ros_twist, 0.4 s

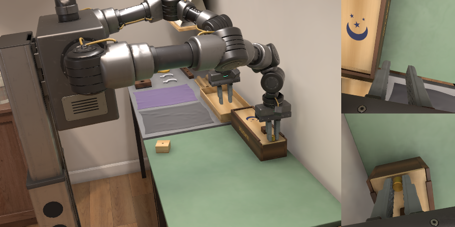R 647 -117 86, 0 0 -100, -100 8 0, 15. L 570 110 155, 3 1 -100, -100 8 -2, 25. Base. Camera 41 -1227 749, 20 89 -40, 96 -27 -10

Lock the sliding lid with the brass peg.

right_twist: {linear: {x: -0.001, y: -0.002, z: -0.006}, angular: {x: 0.00, y: 0.00, z: 0.00}}
right_gripper: {position: 0.000}
left_twist: {linear: {x: 0.000, y: 0.000, z: 0.000}, angular: {x: 0.00, y: 0.00, z: 0.00}}
left_gripper: {position: 0.025}
cmd_vel: {linear: {x: 0.000, y: 0.000}, angular: {z: 0.000}}
